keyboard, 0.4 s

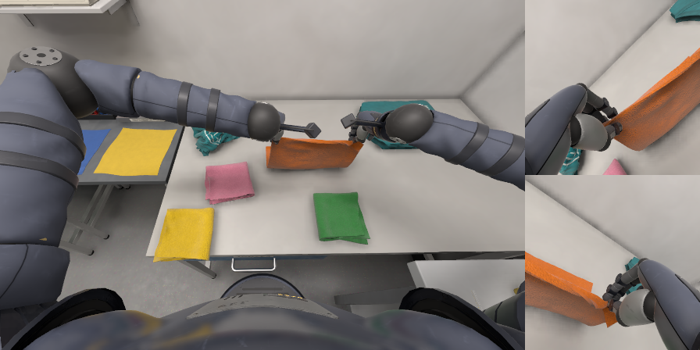R 280 428 419, 2 99 14, 13 -14 98, 0, tips 12 48 121, 22 54 125, 6 59 127, -12 49 122, -28 50 109. L 41 429 417, 3 99 14, -20 14 -97, 0, tips 19 -46 122, 21 -60 127, 3 -50 123, -12 -48 122, -28 -50 109. Base. Head 0 56. Camera 1428, 0 83 56, 100 0 0

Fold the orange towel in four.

R> f25 s28 k2 L> f25 s28 k1
